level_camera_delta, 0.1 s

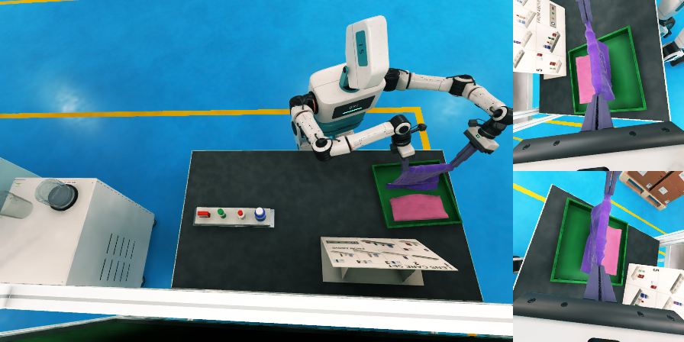R 577 1157 513, 36 88 -31, 5 -35 -93, 2. L 794 1158 524, -32 88 -35, -5 35 93, 2. Base. Camera 1375, -7 91 41, 100 8 0

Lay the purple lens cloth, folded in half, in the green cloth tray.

R498527531512500501500 L499526531512500501501 B500500500
